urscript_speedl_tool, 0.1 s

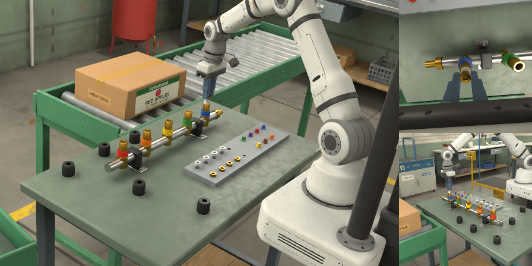R 119 728 1746, 0 100 0, -59 0 -81, 18. Base. Camera 866, 6 45 89, 99 -12 0

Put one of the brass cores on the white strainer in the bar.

speedl(in_tool([-0.001, 0.000, 0.022, 0.00, 0.00, 0.00]), a=5)
rq_move(227)
set_base([0.000, 0.000, 0.00])
